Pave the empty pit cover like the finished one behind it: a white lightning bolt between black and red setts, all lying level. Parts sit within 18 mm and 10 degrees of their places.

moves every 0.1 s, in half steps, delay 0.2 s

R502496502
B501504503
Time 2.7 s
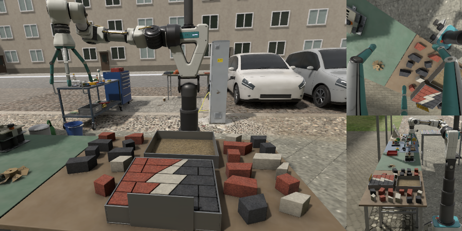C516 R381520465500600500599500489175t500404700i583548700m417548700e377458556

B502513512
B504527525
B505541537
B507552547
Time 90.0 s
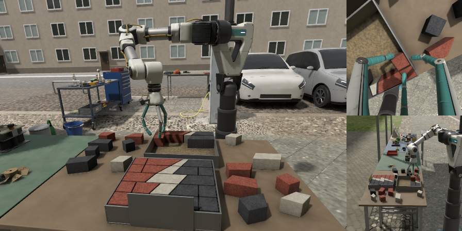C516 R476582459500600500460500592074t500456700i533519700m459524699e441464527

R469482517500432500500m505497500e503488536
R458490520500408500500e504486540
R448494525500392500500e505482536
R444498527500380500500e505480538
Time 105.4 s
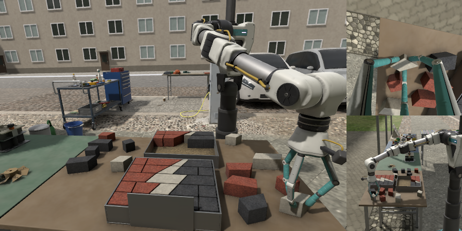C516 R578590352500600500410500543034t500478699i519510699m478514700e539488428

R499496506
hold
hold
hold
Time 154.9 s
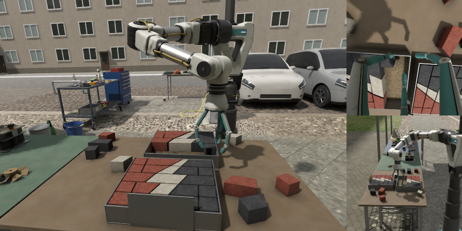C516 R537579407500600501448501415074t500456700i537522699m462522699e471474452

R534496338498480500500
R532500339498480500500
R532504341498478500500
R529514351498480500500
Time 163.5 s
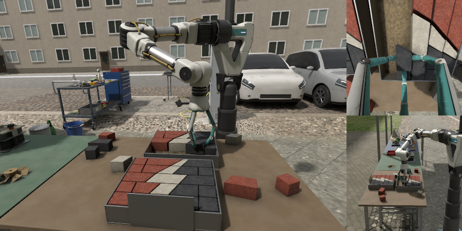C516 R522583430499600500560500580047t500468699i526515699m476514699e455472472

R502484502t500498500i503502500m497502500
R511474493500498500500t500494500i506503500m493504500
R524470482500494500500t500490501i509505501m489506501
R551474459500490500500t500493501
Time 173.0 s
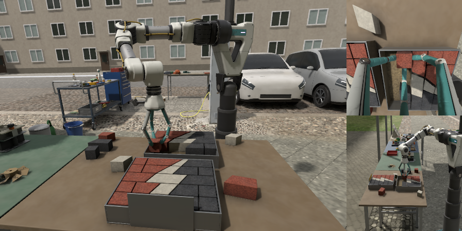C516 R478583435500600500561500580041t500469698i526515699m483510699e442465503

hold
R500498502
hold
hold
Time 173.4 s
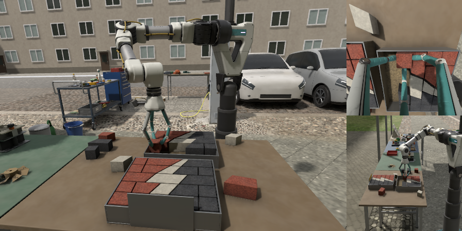C516 R478583435500600500561500580041t500469698i526515698m483510699e442465503

hold
hold
Rt500512498m515492495
R502500502t500506499i492493498m507496498
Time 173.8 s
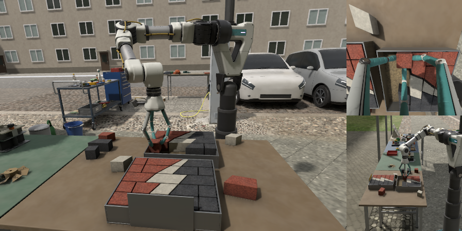C516 R478583435500600500561500580041t500470698i526516699m483510699e442465503

Rt500499500i500500501m500500501
Ri501501500m499501500
Rt500499499i502501500m499501499
Rt500499500i503501500m498501499
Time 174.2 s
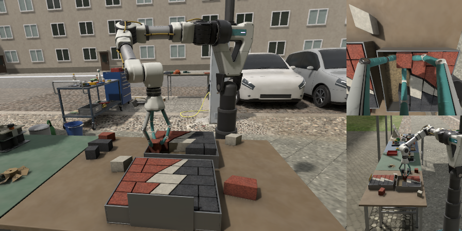C516 R478583435500600500561500580044t500467698i526517699m482510700e442465503

R500498502t500496500i504501500m497502500
R500492502t500490501i511504501m488507500
R498484504t500489501i516506501m483510500
R491476509t500493501i516507501e494500525
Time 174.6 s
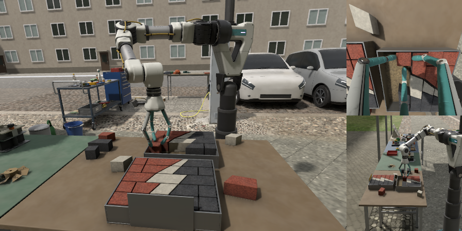C516 R478583435500600500561500580052t500464698i529518698m478513699e442465503

R478470518t500499501i504502501e491498539
R449474535i497499500e491494561
R422480551m499501501e491488581
R392490570i497498500e493482599
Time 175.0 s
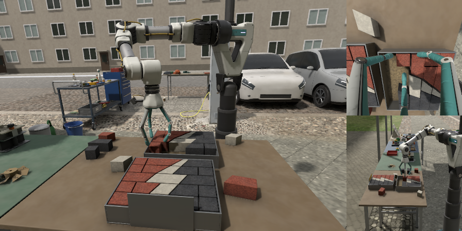C516 R475579437500600500560500580075t500457700i540523700m464521699e441464509

R373494582500498500500e497484605
R361498589e501482604
R357498591e505482600
R357498591e508490590
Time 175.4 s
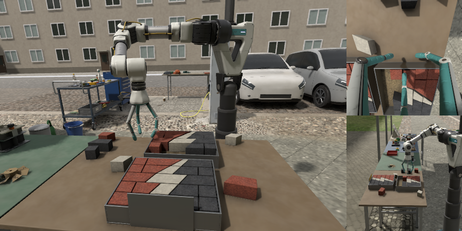C516 R456579448501600500560500580073t500458700i538521700m463522700e441461525

R357498589e511492581
R357502591e512502569
R359506589e511508557
R367512582e508518541
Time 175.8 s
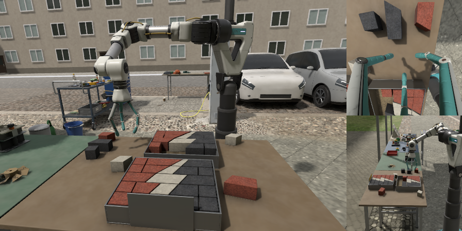C516 R433579462501600500560500580073t500458700i537521700m463522700e442459539

R382520573e504526526
R411520556e501530510
R439518540
R468508521
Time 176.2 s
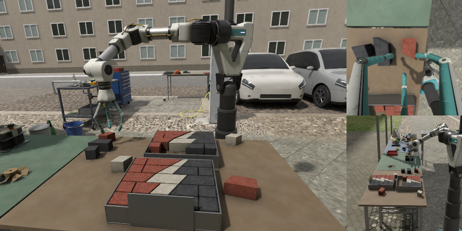C516 R413582474501600500560500580073t500458700i538521700m463522700e443462546

hold
hold
R502498502
hold
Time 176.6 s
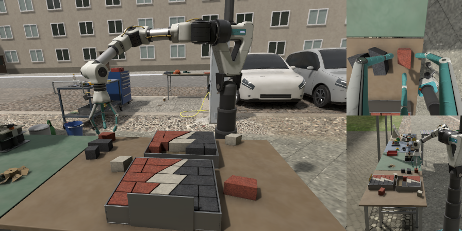C516 R409583477501600500560500580073t500458700i537521700m463522700e444463546

hold
R500516500t500505500i495498500m504497500
R500532500500500502500
R500540500t500505500i495498500m504497500
R502534498t500506500i496497500m505497500
R502520500i496497500m505497500
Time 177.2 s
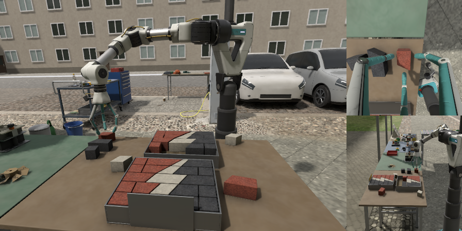C516 R408586477500600500560500580065t500462700i533520700m466519700e443465545

Rt500506500i496497500m505497500
Rt500506500i495497500m505497500
Rt500501500i495497500m501500500
Rt500502499i498499499m502499499
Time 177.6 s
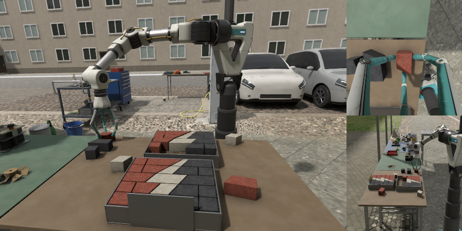C516 R408590477500600500560500580053t500468700i529516700m471517700e443466544

Rt500509497i489494497m512493497
R504498500t500518495i480488494m522488493
Rt500523494i474484491m528484491
Ri474484491m526485491
Rm525486492
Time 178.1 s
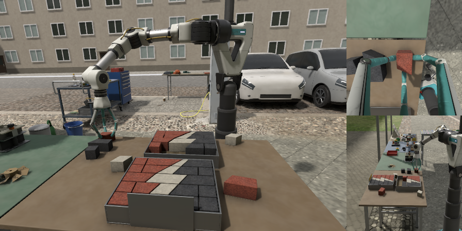C516 R408590477500600500560500580048t500471699i527516699m473515699e443466544

Ri474483491
Rt500520495
R502494502
R502490502
R502480500
R504466500
R506442497
R506416497e506474520
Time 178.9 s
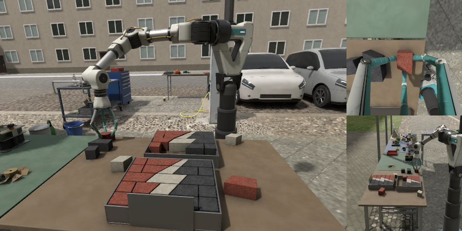C516 R408590477500600500560500580048t500471699i527516699m474515699e443465544

R517402492e506472520
R535408483
R561432468i474482491m525487492
R590460452
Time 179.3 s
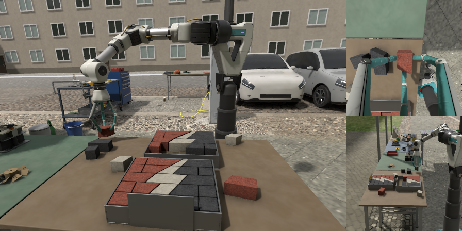C516 R408579477500600500560501580048t500471699i527516699m474515699e444461548

R617480437
R634492428e487498449
R642494423e487502439
R646496421e486512429
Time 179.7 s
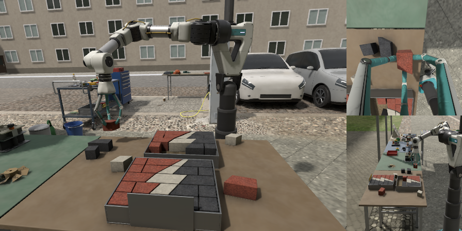C516 R422571469499600500560501580048t500471699i528516699m475515699e444455545

R646496421e485514421
R648496421500500498500e486518411
R648494421e488520407
R648496423e491524398
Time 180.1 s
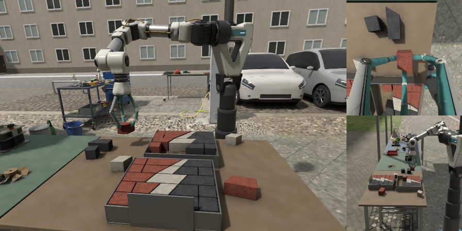C516 R445571457499600500560500580048t500471699i528516699m475515699e442456535

R646496423e496530390
R648498423i473482490m523486492
R640500425
R631504432
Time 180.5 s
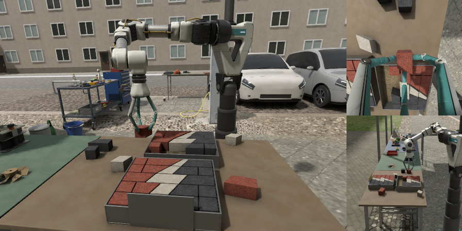C516 R467571444500600500560500580048t500471699i528515699m475515699e441460518

R608504446
R581502461
R550500477
R527498490
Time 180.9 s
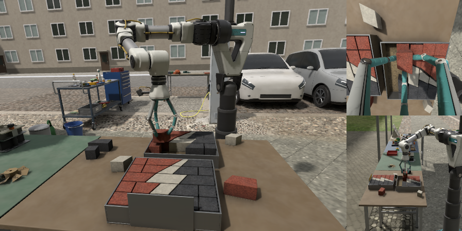C516 R487573433500600500560500580047t500471699i527515699m475515699e443464501

hold
hold
hold
R500502504500504500500
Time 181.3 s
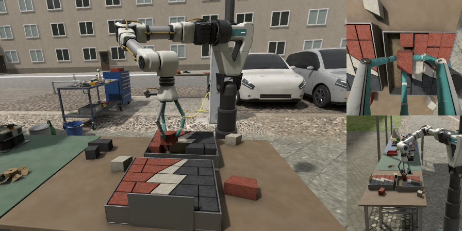C516 R492573431500600500560500580047t500471699i527515699m475515699e444465497

R498510504500508500500
R498522504
R498532502
R500538504
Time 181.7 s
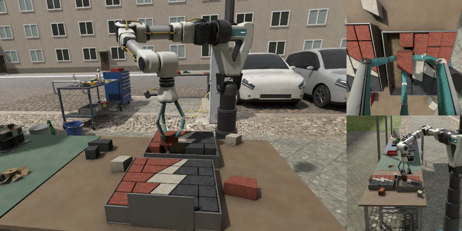C516 R491575431500600500562500579047t500471699i527515699m475515699e444465497

R501538506
R499532508
R497522510
R495512512
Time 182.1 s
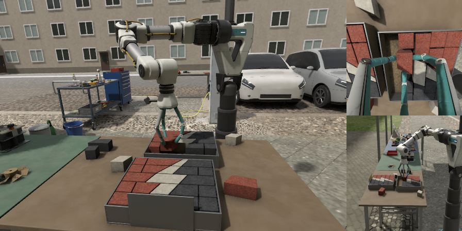C516 R491581431500600500562500578047t500471699i527515699m475515699e444466495

R495504514
hold
hold
hold
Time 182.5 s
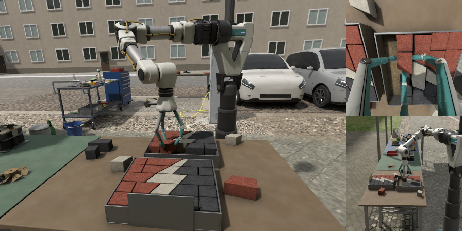C516 R490584433500600500562500578047t500471699i527515699m474515699e444466495

Rt501515497i481486494m517490495
Rt500505499i493495499m506497499
Rt500499500i500501500m500501500
Ri501501500m499501500
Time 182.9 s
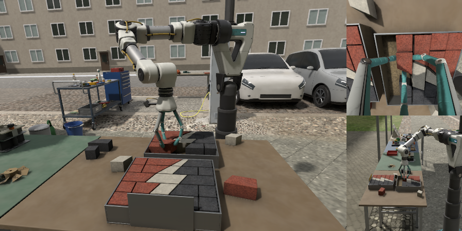C516 R490583433500600500562500578048t500470699i527515699m474515699e444466495

R503490506t500499500i502502500m499501500
R500484504t500499500i503502500m499501500
R492474499t500495500i506504500m495503500
R479470490500498500500t500489500i510506500m490506500
